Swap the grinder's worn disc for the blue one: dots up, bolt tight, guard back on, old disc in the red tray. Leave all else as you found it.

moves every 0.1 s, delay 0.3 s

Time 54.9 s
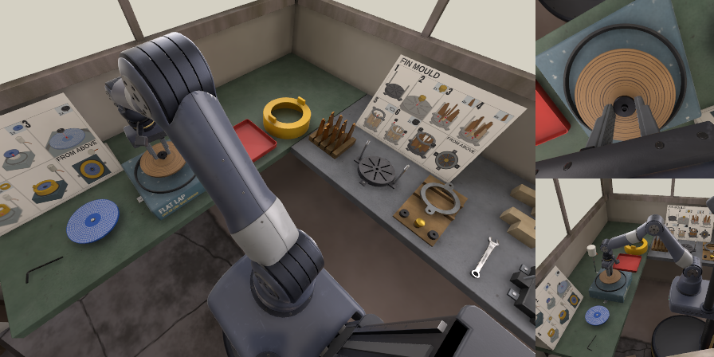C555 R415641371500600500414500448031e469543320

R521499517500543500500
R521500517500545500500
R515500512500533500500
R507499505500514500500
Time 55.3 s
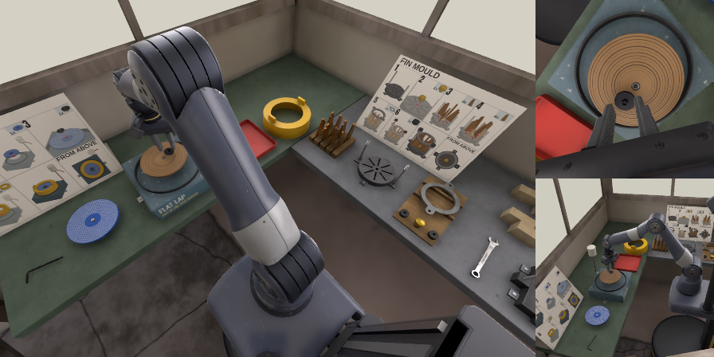C555 R420639376500600500401500490025e471542321

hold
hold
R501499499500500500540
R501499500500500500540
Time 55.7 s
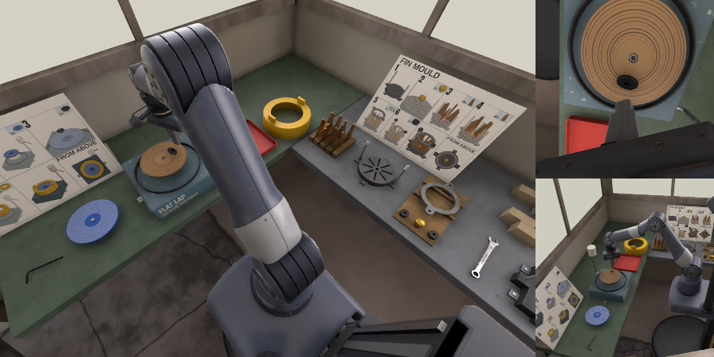C555 R426639382500600500407500536000e474542324

R501500500500500500540
R501500499500500500534
hold
hold
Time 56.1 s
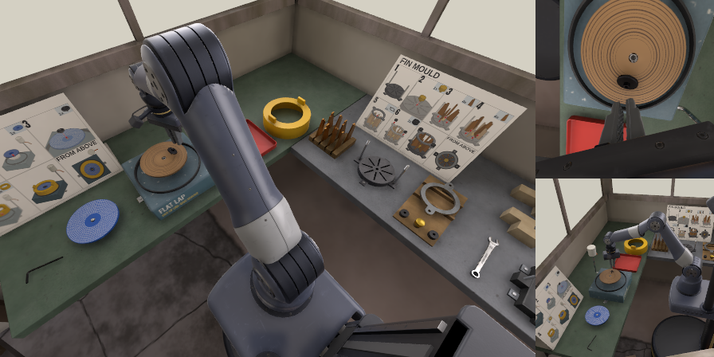C555 R426639382500600500407500536016e474542324

hold
hold
hold
hold
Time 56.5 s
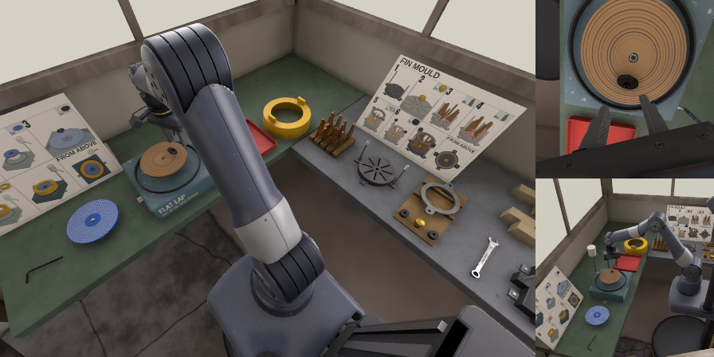C555 R426639382500600500407500536046e474542324

R500499499497503503500
R500500498493508506500
R500501497488513510500
R500501497484517514500
R500501496481519516500
R499500496480519516500
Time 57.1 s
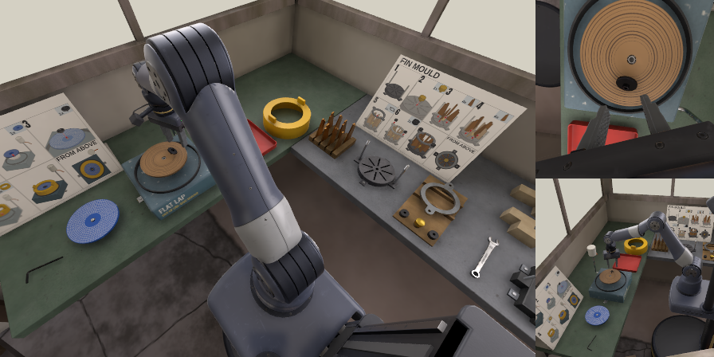C555 R426639381496600495409498541046e475543325

R498499497480519516500
R499499497480518515500
R499499498484514512500
R500499498490509508500
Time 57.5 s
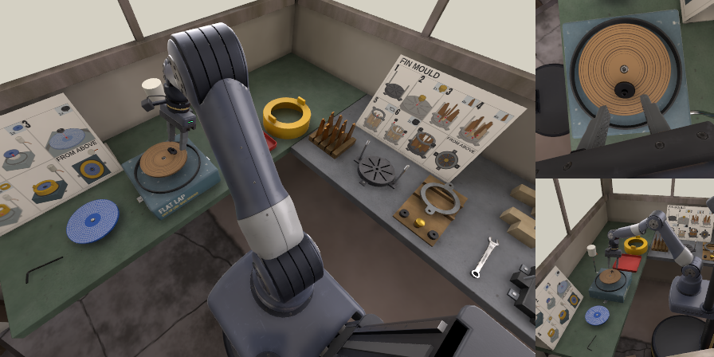C555 R425640380470591473425494566046e480545332

R500498498495505504500
R501499499
hold
hold
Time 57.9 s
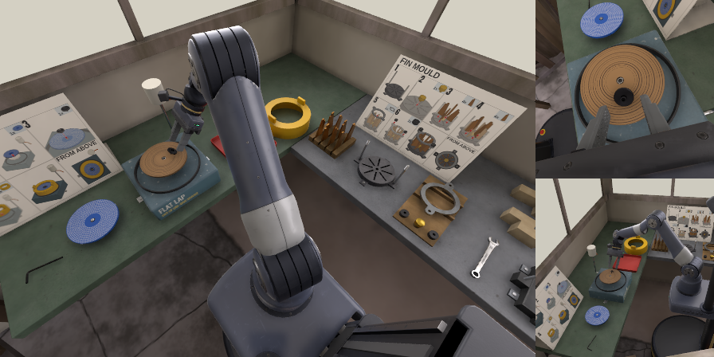C555 R424639379447576462442500582046e484548337

R499501498
R497503497
R495506496
R494507495
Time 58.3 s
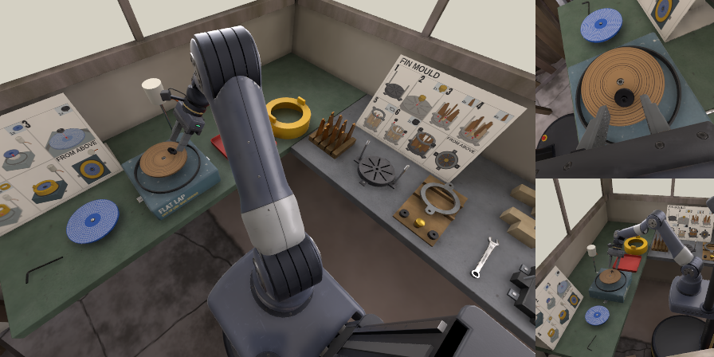C555 R424639379446575462443500582046e484548337

R495507495
R496506495
R497504497
R498502498
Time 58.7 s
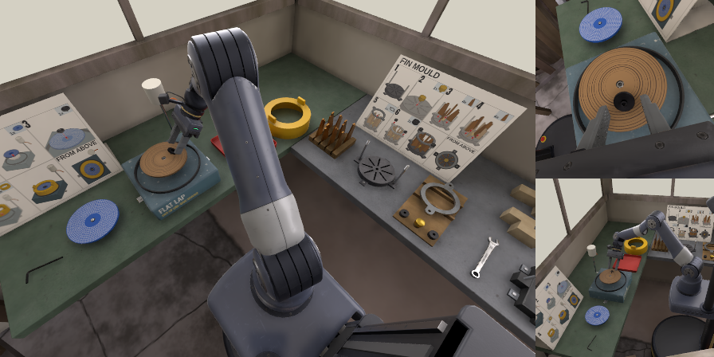C555 R422642377446575462443500582046e482549338

R500500499
hold
R501499500500499500460
R501499499500499500460
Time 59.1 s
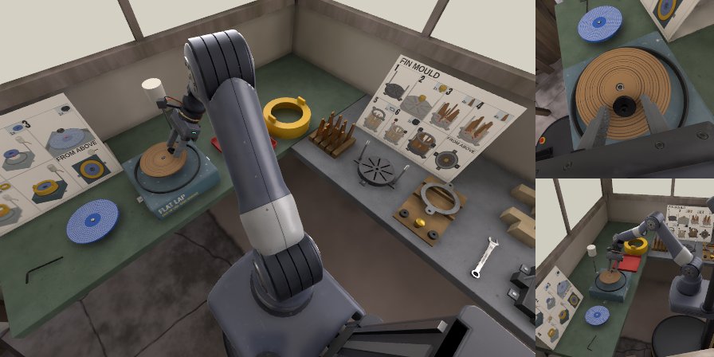C555 R421644376446575462443500582046e482549338

R501499499500500500460
R501499499500500500464
hold
hold
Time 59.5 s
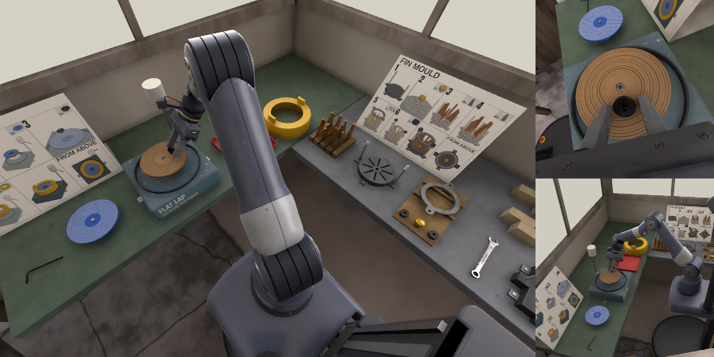C555 R421644376447575462442500581036e481550338

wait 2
R500498500
R500496500
R501491499
R501487499501500500500
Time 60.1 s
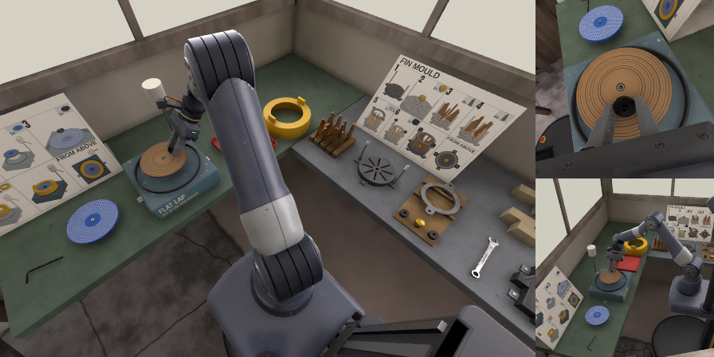C555 R421644376447575462442500581030e481550338

R503486501503500497500
R506488504505499493500
R509493507509497488500
R512499509512496483500
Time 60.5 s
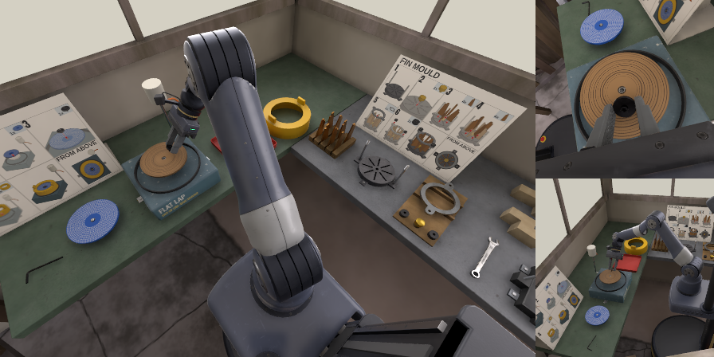C555 R421640376447576463442500581030e482548337

R513501511514497481500
R514501512514497481500
R514501513515497482500
R514501512515497483500
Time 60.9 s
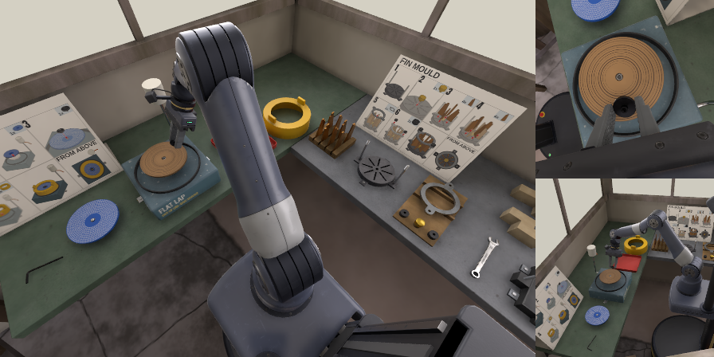C555 R426638380469592475438500579030e480544331

R512505510513498486500
R509512507510499489500
R505521504506499493500
R502526501
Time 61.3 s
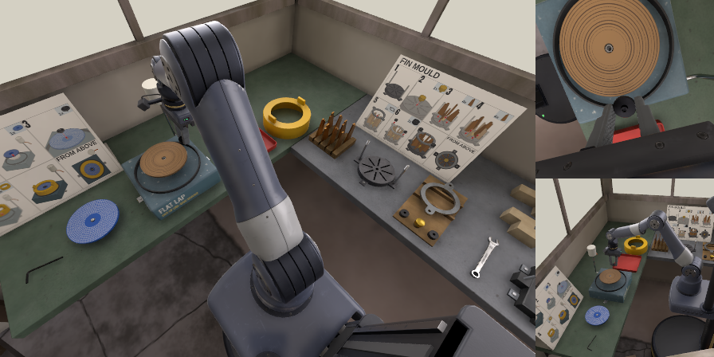C555 R431640386494600495435500576030e477543327

R501525500
R501520499
R501514499
R501508499
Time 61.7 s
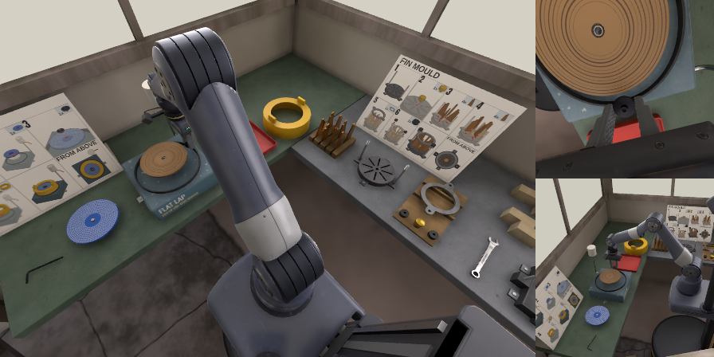C555 R433650387500600500434500575030e474546330

R501504499
R501503500
hold
hold
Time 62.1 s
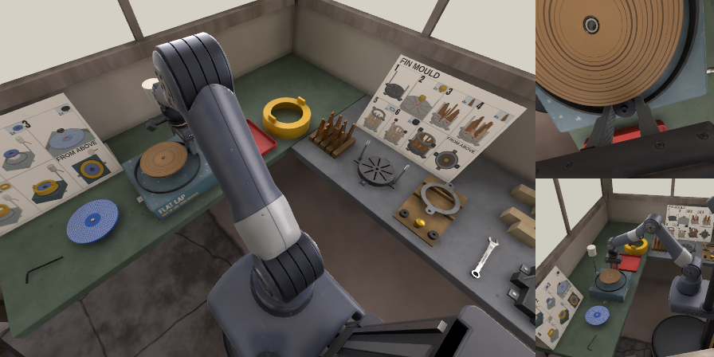C555 R433655387500600500434500575030e473548331

R501499499500500500513
hold
hold
hold
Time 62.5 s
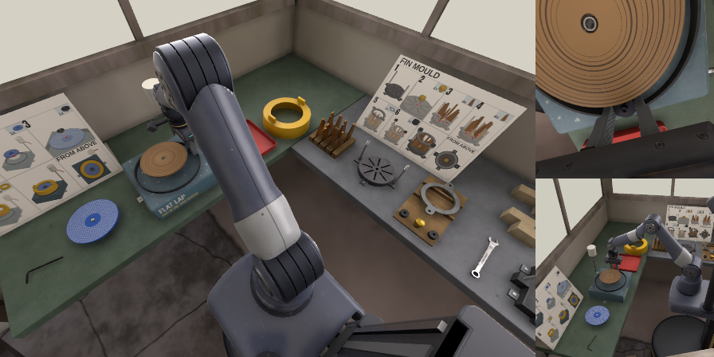C555 R433655387500600500434500575035e473548331

hold
hold
hold
R501496500
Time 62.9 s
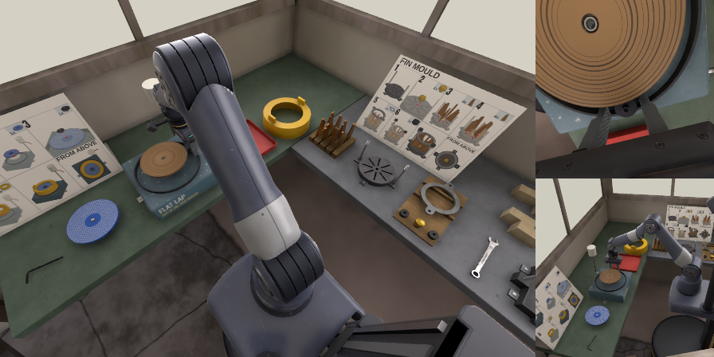C555 R433655387500600500434500575043e473548331

R501492499
R501483499
R500474499500501501500
R500471498502506502500
R500473496505513505485
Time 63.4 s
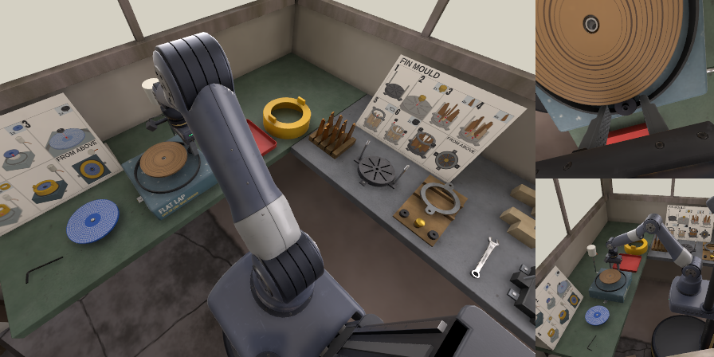C555 R433654387500600500434500575043e473548331

R500482491508526511500
R500492488510537516500
R499497486510542521500
R499499486509543524500
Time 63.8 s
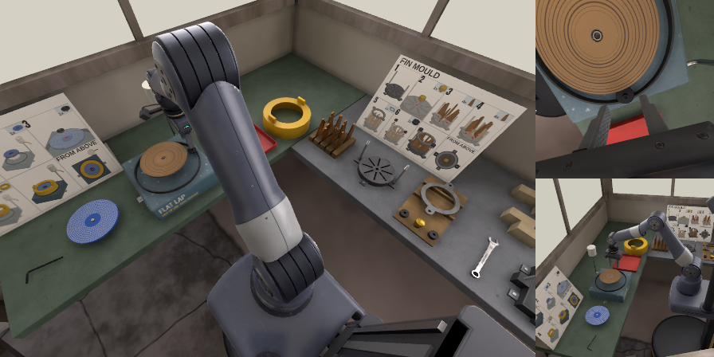C555 R432641386494600506447492584035e479539322

R500499485506542527500
R500498485503541530500
R500498485501540532500
R500498486499536532500
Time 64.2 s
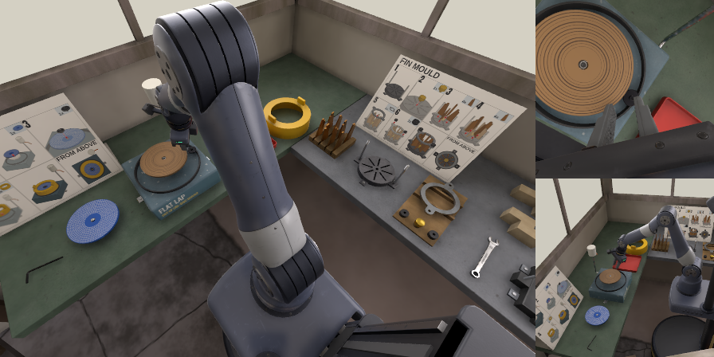C555 R432641380474592530513472595028e486531311

R500498488498527528500
R500498490498520522500
R499498491497516520500
R500499491497516521500
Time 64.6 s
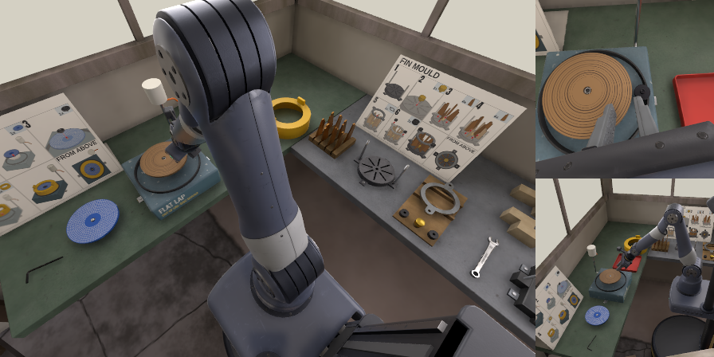C555 R432641374459577549567489573028e488529306

R500499488495519527500
R500498485492523536500
R501498483490523540500
R502499482488521541500
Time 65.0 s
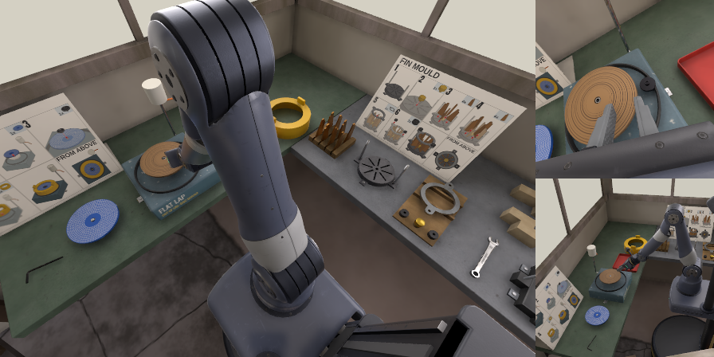C555 R432640369451562561585521548028e486529305

R501499482487517541500
R501499482487514542500
R501500483488511541500
R500502485491507537500
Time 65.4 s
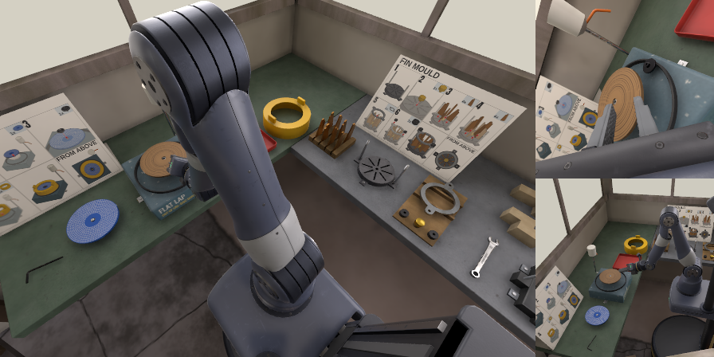C555 R432639362442541570567573513028e477534310

R497505489498503528500
R495509493504501519500
R496509496506500512500
R498506498506500507500
